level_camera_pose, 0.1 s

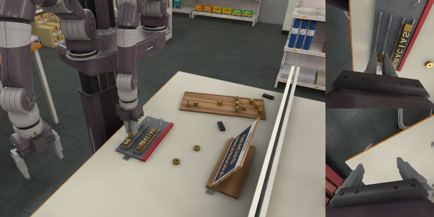R -361 578 567, 0 100 1, 69 -1 73, 94. L -135 688 851, 0 100 1, 89 0 -46, 19. Base. Camera 751, -1 57 82, 100 2 0
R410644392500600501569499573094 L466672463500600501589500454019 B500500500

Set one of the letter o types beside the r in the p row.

L466673462500600501589500454000
